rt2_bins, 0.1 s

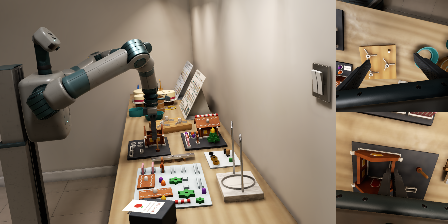R 537 44 59, 0 0 -100, -6 -100 0, 7. L 553 451 226, 0 0 -100, -28 96 0, 128. Base. Camera 411 -1873 643, 10 97 -23, 99 -13 -8

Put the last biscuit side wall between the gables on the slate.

0 128 128 128 128 128 130 195 128 128 128 128 128 128 0 128 128 128
